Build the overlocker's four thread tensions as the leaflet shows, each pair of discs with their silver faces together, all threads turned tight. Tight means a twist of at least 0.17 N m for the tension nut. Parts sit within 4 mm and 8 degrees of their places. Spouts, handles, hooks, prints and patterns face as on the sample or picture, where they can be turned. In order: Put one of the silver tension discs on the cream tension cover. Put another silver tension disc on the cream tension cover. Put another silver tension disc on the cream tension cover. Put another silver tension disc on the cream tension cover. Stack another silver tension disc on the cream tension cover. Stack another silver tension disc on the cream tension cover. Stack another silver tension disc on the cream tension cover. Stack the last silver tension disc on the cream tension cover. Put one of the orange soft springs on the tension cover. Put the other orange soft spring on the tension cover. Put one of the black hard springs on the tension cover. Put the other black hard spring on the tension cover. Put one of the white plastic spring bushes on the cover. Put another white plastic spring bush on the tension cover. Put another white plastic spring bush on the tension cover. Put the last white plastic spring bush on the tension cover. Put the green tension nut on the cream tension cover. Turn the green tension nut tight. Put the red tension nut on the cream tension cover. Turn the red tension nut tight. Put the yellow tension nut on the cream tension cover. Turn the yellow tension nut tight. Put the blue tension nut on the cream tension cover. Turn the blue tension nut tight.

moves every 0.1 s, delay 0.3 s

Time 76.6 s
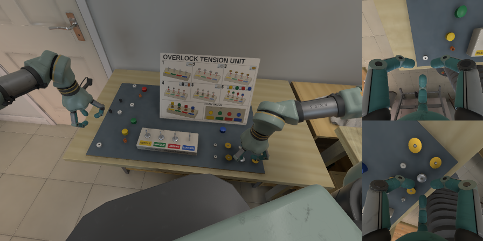C552 R564651324500600500502500400036t500474633i522513632m477513633e623557307 L411630353500600500595500532036t500526633i523487633m477487633e392557286 E482551

R499515499i496498500
Rt500503500i496498500m504497500
Rt500503500i496498500m504498500
Rt500503500i496497500m504498500
Rt500504500i496497500m504498500
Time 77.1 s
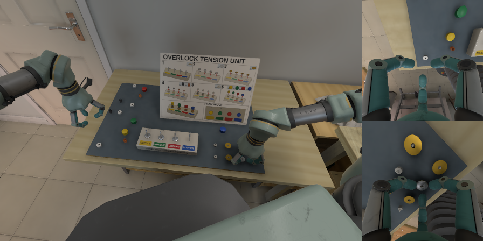C552 R564659324500600500502500400028t500478633i519511632m481511632e620561309 L411630353500600500595500532036t500526633i523487633m478487633e392557286 E482551

Rt500504500i496497500m504498500
R500499499t500500499i499499499m501499499
Rt500502497i496498496m504497496
Rt500504496i493496494m507496494
Rt500505497m508496495
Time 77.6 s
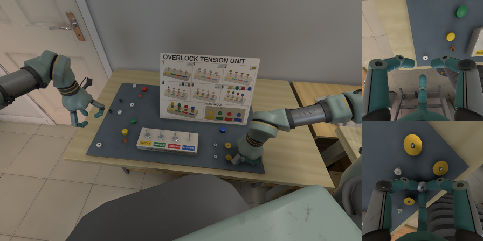C552 R564660324500600500502500400019t500482634i515509634m485509634e620561309 L411630353500600500595500532036t500526633i523487633m478487633e392557286 E482551

hold
hold
R500495499
R500491499
R500487499
R499483499
